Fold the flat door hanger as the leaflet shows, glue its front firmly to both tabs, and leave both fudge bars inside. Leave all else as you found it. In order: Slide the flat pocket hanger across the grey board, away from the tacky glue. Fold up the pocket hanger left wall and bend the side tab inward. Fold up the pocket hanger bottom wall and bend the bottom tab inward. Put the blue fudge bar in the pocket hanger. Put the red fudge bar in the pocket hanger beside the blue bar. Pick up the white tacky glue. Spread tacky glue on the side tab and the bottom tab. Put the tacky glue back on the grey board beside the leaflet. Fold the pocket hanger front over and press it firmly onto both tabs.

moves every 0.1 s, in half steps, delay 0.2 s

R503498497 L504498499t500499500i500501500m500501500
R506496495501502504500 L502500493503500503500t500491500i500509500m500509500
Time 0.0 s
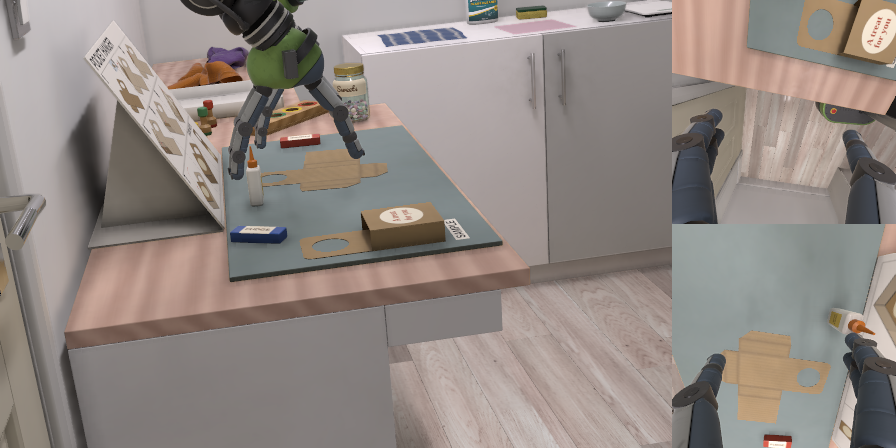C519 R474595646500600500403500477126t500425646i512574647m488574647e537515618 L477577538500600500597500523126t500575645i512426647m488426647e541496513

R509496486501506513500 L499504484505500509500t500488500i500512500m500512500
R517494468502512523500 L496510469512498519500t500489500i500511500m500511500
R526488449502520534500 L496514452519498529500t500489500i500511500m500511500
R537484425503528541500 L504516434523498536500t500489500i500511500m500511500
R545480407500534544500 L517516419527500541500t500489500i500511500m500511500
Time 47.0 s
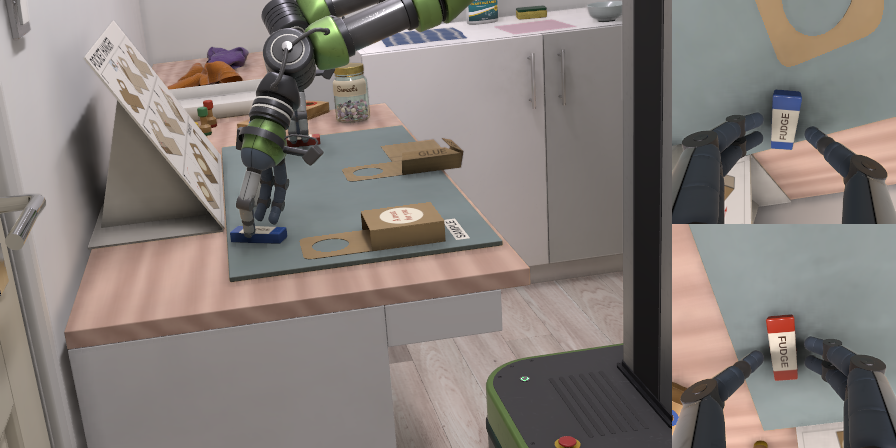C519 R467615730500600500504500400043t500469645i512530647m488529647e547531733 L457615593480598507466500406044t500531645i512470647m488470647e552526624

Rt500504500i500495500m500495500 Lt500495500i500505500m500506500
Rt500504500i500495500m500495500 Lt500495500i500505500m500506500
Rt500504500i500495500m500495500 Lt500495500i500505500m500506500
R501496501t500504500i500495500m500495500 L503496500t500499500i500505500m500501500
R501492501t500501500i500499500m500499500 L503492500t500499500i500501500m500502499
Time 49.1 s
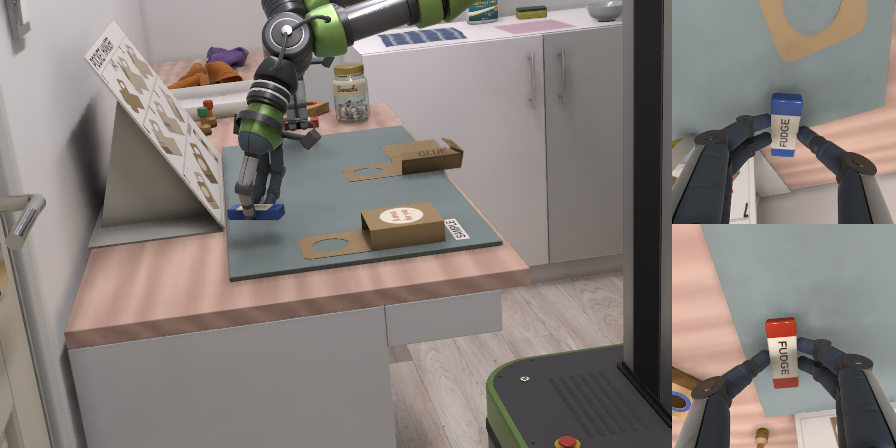C519 R467609730500600500504500400025t500478645i512521647m488520647e549532734 L457608593480598507466500406025t500522645i512479646m488480647e555528624

L504492502
L508486506
L515476519500498500500
L527468535500496500500
L546464558500492500500
L562464579500488500500
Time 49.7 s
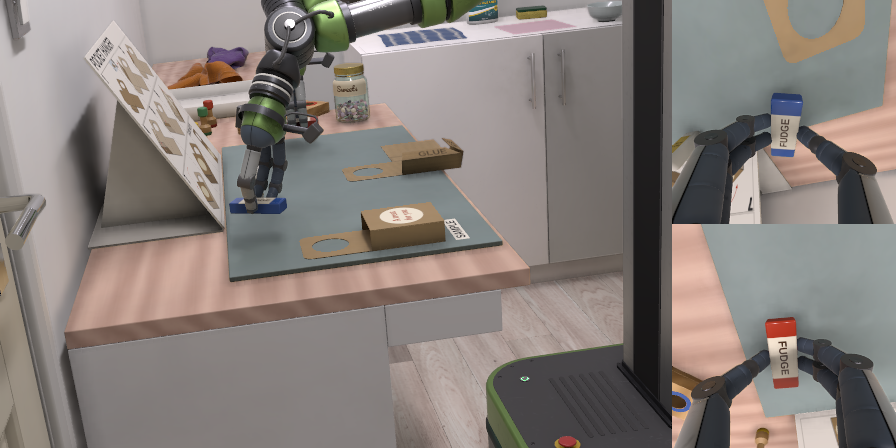C519 R467609730500600500504500400025t500478645i512521647m488520647e549532734 L458605594480598507467500406025t500522645i512479646m488480647e557529625

L573470596500486500500
L579476606500484500500
L583486611501484499500
L585492612501484499500
L585498612501484499500
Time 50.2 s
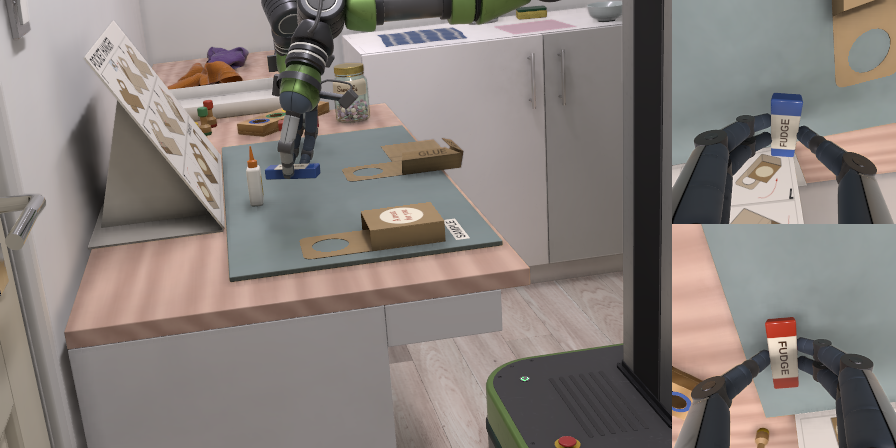C519 R467609730500600500504500400025t500478645i512521647m488520647e549532734 L473599613479598504477499403025t500522645i512479646m488480647e573537633

L586502614500484500500
R503498500 L586504614501482499500
L586506614501482499500
L586506614501484499500
L586510614501484499500
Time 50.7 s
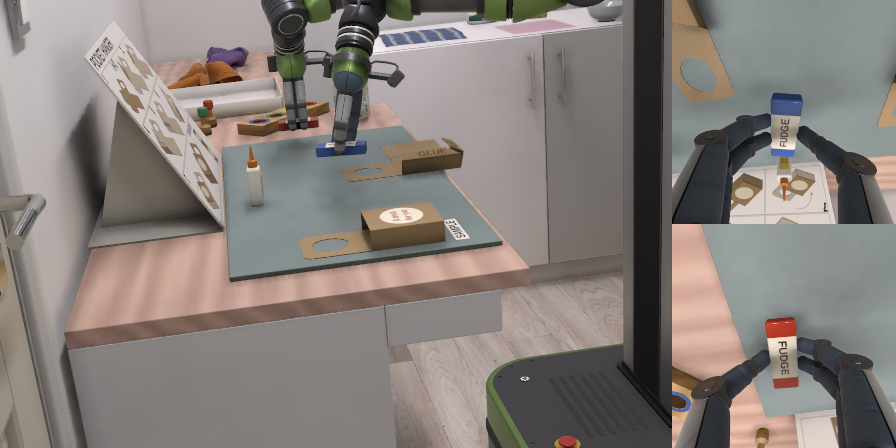C519 R467609730500600500504500400025t500478645i512521647m488520647e549532734 L491599638479598502489499401025t500522645i512479646m488480647e589540637

L585514612501484499500
L583518611501484499500
L581528608501484499500
L578536602501484499500
L566544586501486499500
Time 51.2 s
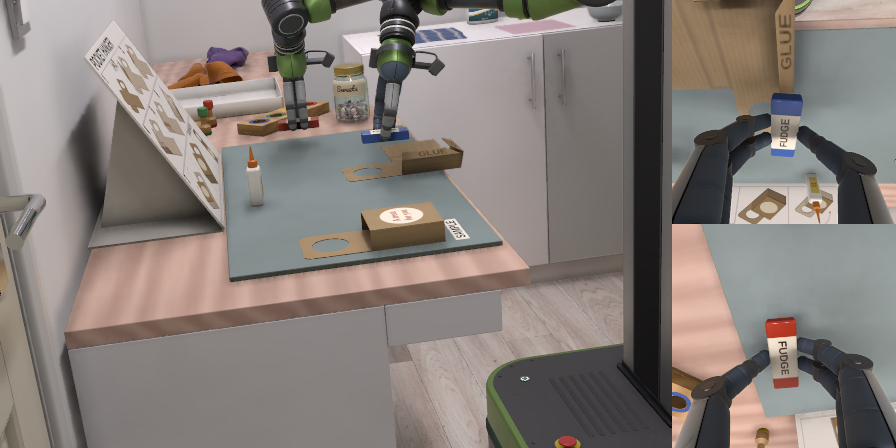C519 R467609730500600500504500400025t500478645i512521647m488520647e549532734 L510601663478598499502499400025t500522645i512479646m488480647e596541638

L553550566501490499500
L535552541
L525548521
L515536508
L513526502
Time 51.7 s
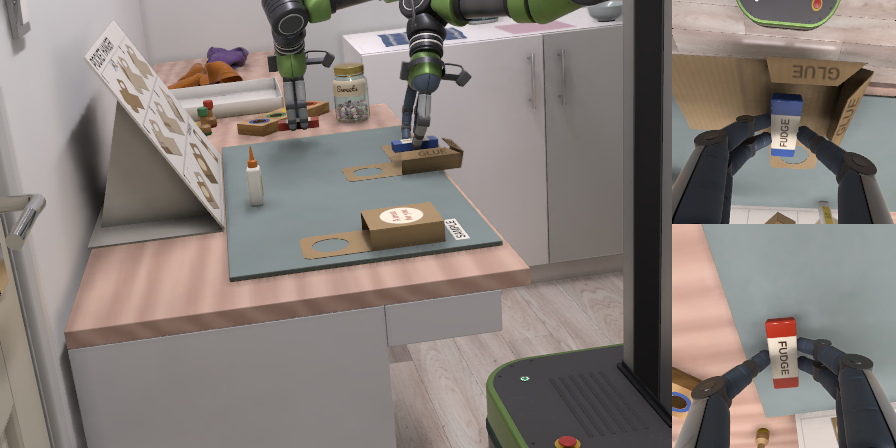C519 R467609730500600500504500400025t500478645i512521647m488520647e549532734 L522612679479598497510499401025t500522645i512479646m488480647e596541641

L510516499500498500500
L508508500
hold
L503500500
hold
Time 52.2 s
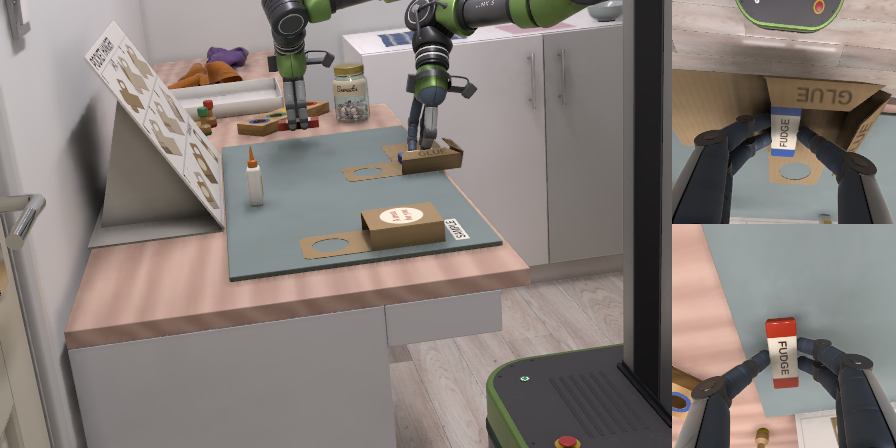C519 R467609730500600500504500400025t500478645i512521647m488520647e549532734 L524616679479598497511500401025t500522645i512479646m488480647e596541641

hold
hold
hold
L501500499
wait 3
R501494499 Lt500496499i500503499m500504499
R503490500 Lt500499500i500501500m500501500
R510486502 L501498501t500502500i500498500m500498500
R521486502 L501494501t500503500i500497500m500497500
R538488500500498500500 L500484503t500504500i500496500m500496500
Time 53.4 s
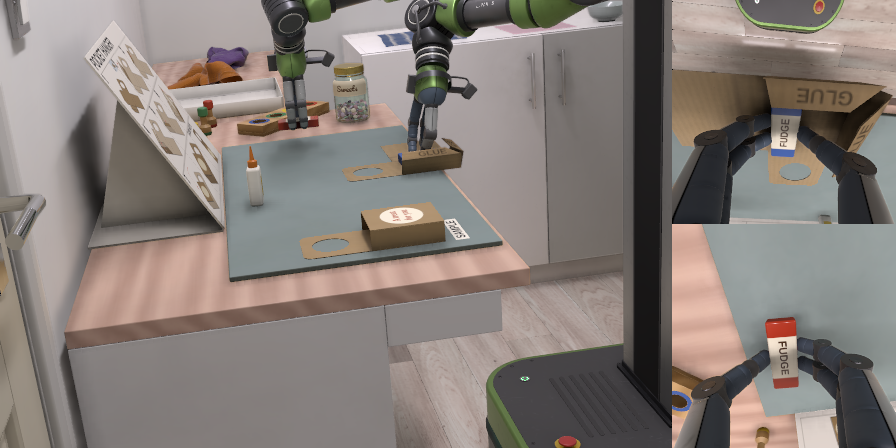C519 R467608730500600500504500400025t500478645i512521647m488520647e549532734 L524617679479598497511500401026t500522645i512479646m488480647e596541641

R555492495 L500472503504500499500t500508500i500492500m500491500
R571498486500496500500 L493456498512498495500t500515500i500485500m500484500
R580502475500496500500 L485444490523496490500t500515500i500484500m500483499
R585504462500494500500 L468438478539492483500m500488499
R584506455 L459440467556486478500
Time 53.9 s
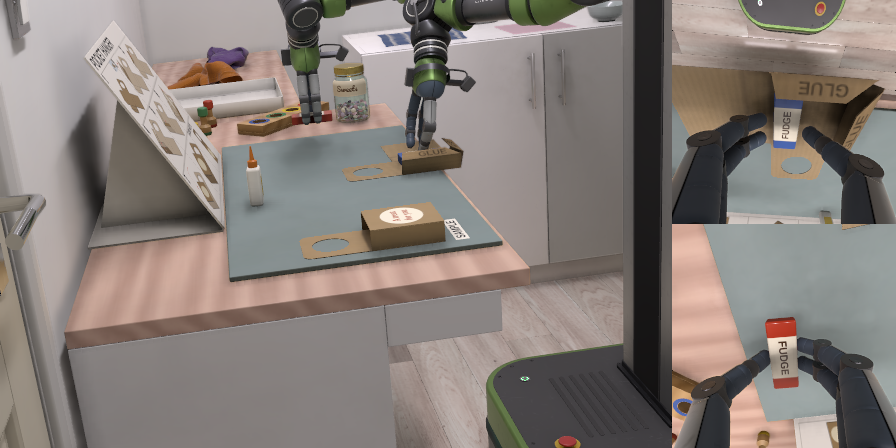C519 R476606730500600500506500400025t500478645i512521647m488520647e559536736 L524613680480598500511502401043t500531646i512471647m488471647e596541641

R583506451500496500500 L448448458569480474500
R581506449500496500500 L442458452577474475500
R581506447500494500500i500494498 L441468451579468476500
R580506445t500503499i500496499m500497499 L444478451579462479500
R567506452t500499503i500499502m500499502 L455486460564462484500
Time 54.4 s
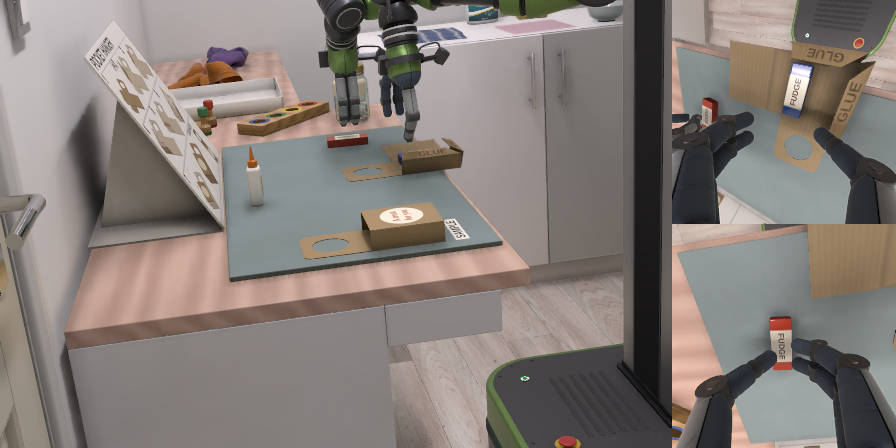C519 R494608720500600500509500400012t500485643i512515645m488514645e574540738 L515600674494592540526540412066t500542645i512459647m488459646e595541638

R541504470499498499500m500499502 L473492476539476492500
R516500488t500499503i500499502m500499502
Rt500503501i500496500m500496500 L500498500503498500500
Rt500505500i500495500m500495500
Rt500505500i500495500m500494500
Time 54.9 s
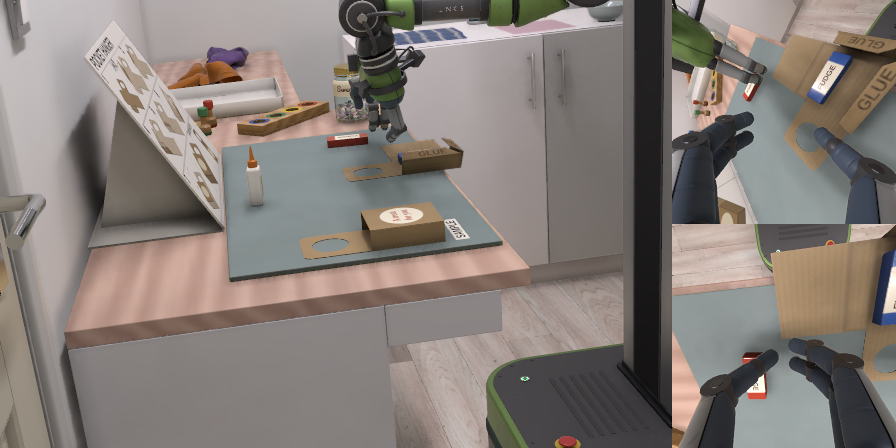C519 R506609711500600500512500401010t500485645i512513647m488512647e581541739 L506597667491568572548567443066t500542645i512459647m488459646e588540635

Rt500505500i500495500m500495500
Rt500494500i500507500m500508500 L500500500501498499500
R499498501t500484500i500516500m500518500 L496500496506492500500
R496498504t500476500i500524500m500523500 L492502491511482498500
R491498508500502500500t500479500i500522500m500522500 L484506485521468497500
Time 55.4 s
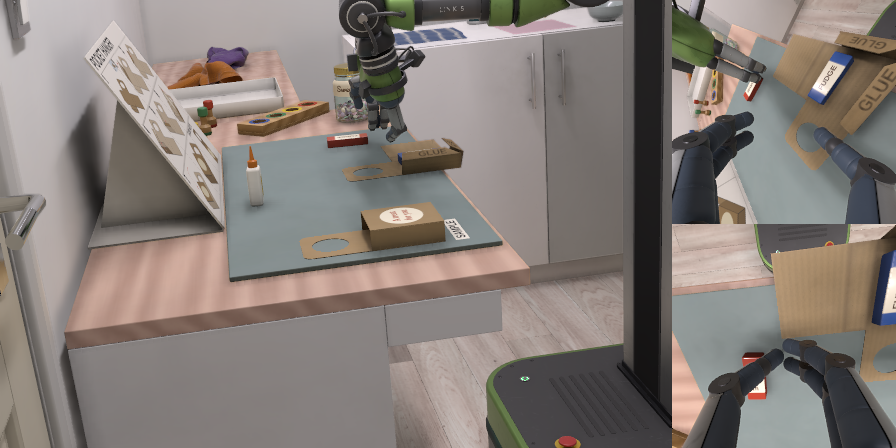C519 R506609711500600500512500401000t500490646i512508647m488507647e581541739 L506597667490568573548567444066t500542645i512459647m488459646e589540635

R487498512 L475510479530454494500
R481498515500504500500 L467514470540440493500
R478498518 L463516466544432492500
R477498519500504500500 L460518466548428491500
R477498519501504501500 L459516467548426491500
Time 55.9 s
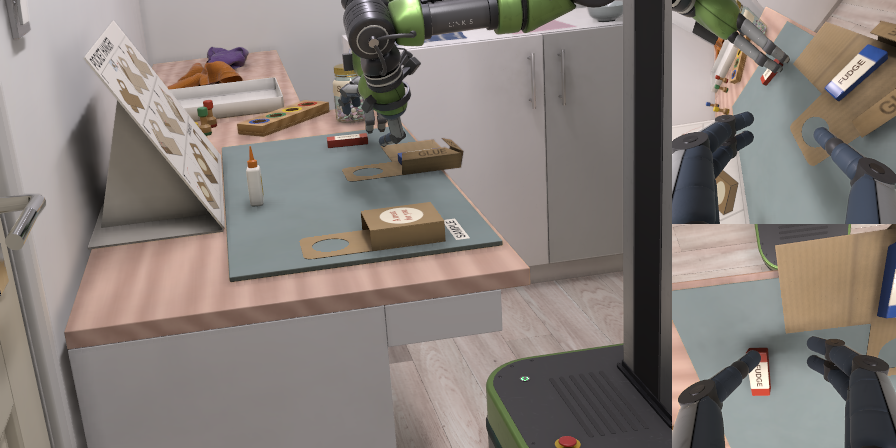C519 R503609713500600500511500401052t500465646i512534647m488533647e579541739 L500598664472555579562573471066t500542645i512459647m488459646e590541634

R477498519501504501500 L460516469548426491500
R477498519500504500500 L460516469547426492500
R477496519500504500500 L460516472547426492500
R477496519500504500500 L459514473547426492500
R477498519500504500500 L457514471548428491500
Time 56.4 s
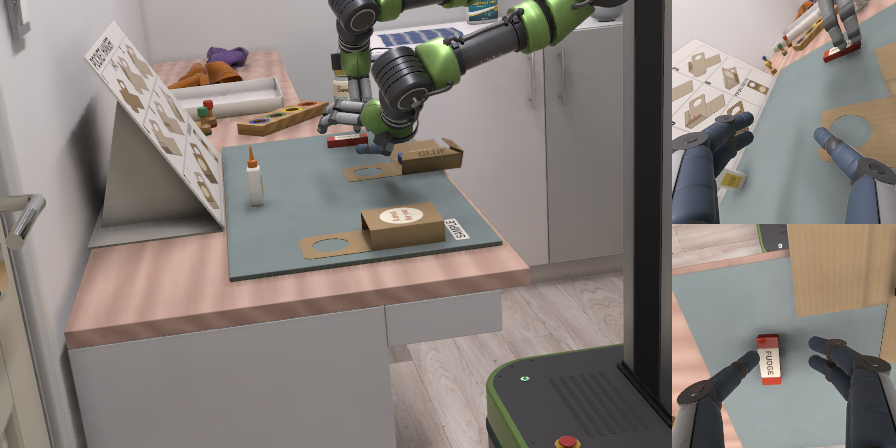C519 R498608717500600500508500400053t500464646i512535647m488535647e575540738 L490602656433531567566566536066t500542645i512459647m488459646e594541633

R478500518500504500500 L457514471548428491500
R481500515 L456514473548426491500
R485502511501504501500 L457512474548426491500
R490506510 L457512474547428492500
R494508505 L456512476546430493500
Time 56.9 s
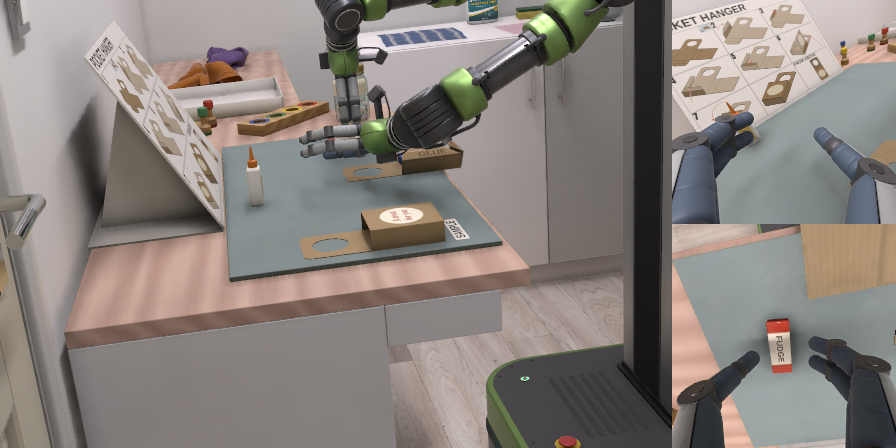C519 R492608721501600500505500400053t500464646i512535647m488535647e571539737 L479605649406518529534539586066t500542645i512459647m488459646e596541634

R497510503 L457510477540438493500
R500510500 L461510482533450494500
R503508500 L469506487523464495500
L479504492514478498500
L490502495507488499500
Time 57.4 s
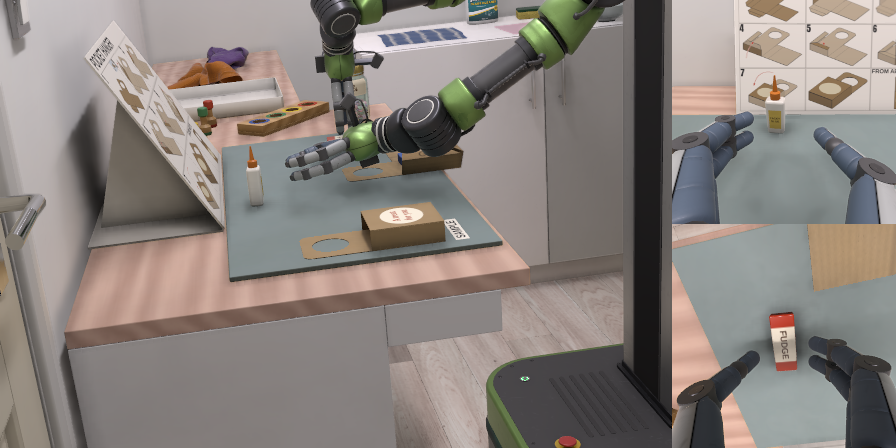C519 R491610722500600500503500400053t500464646i512535647m488535647e570539737 L469608642403522486487507599066t500542645i512459647m488459646e593541635

L496498498503496500500
hold
hold
hold
hold
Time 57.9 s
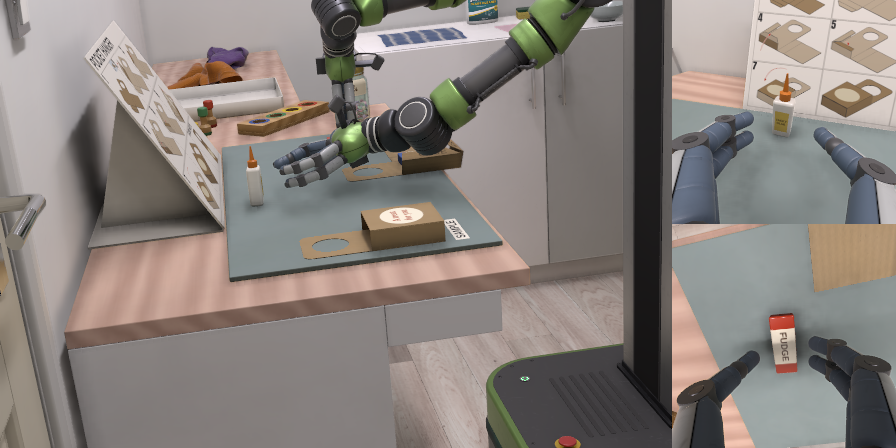C519 R491611722500600500503500400053t500464646i512535647m488535647e570539737 L466609640406524478477500597066t500542645i512459647m488459646e590541635

R500500500
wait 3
R501508499t500505500i500495500m500495500 L497500497500502500500
R501518499 L492500494500504500500
R503528500t500505500i500495500m500495500 L482502492
R503532500t500505500i500495500m500494500 L473504492500504500500
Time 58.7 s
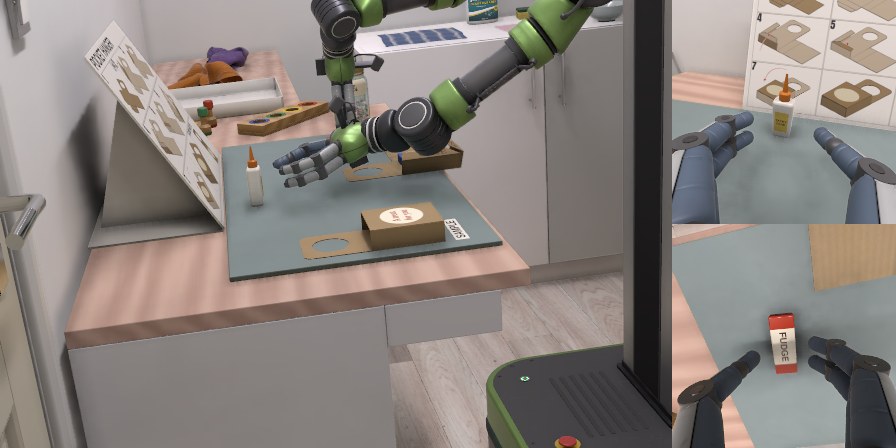C519 R491612722500600500503500400050t500466646i512533647m488533647e570539737 L466609640405524479478500598066t500542645i512459647m488459646e590541635

R503526500t500505500i500495500m500494500 L465506492
R501516499t500505500i500495500m500494500 L461508490500502500500
Rt500506500i500495500m500494500 L462508491
Rt500506500i500495500m500494500 L466506493
Rt500506500i500495500m500494500 L476504495
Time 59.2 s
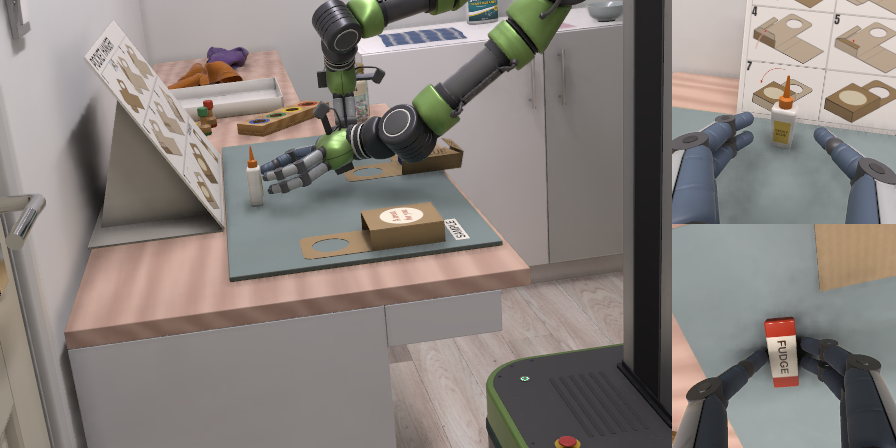C519 R491618722500600500503500400035t500474646i512526647m488525647e568539736 L459611638405524481480500598066t500542645i512459647m488459646e580539634

Rt500506500i500495500m500494500 L483502497
R501496501t500500499i500495500m500499500
R501492501t500504498i500498499m500496498
R501476501t500507497i500496498m500494497
R503460500t500511497i500495498m500492497
